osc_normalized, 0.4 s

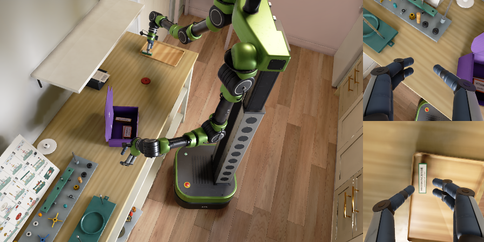R 470 -617 914, 13 -2 -99, -20 -98 0, 36, tips 0 -27 146, 12 26 147, -12 26 146. L 568 328 1003, 58 10 -81, 18 -98 0, 39, tips 0 29 145, 12 -28 146, -12 -28 146. Base. Camera 420 1127 2434, -9 -59 -80, -100 3 9

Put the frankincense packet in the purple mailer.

[0.025, -0.002, -0.109, 0.001, 0.001, -0.014, 0.53, 0.000, 0.033, -0.010, 0.000, -0.023, -0.003, 0.000, -0.017, -0.002, 0.000, 0.000, 0.000, 0.000, 0.000, 0.000, 0.38, 0.000, 0.000, 0.000, 0.000, 0.000, 0.000, 0.000, 0.000, 0.000, 0.000, 0.000, 0.000]
